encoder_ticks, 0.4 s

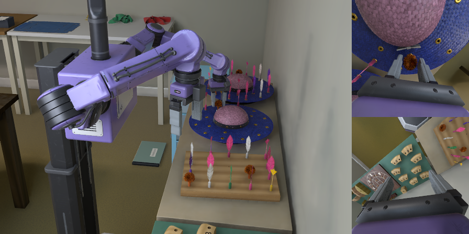R joints 163 65 46 108 73 134 -171, 402 -331 439, 0 0 -100, 39 92 0, 94. L joints 144 85 15 92 -63 -82 135, 429 540 97, 0 0 -100, -95 -30 0, 42. Torso joints 756. Base. Camera 546 -1324 965, -15 88 -45, 98 17 0
3902,2786,2572,3276,2874,3574,107,94,3688,3010,2221,3100,1333,1120,3585,42,756,0,0,2048

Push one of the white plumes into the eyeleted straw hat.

3901,2786,2571,3276,2874,3574,106,94,3800,3101,2270,3151,1343,902,3690,42,756,0,0,2048
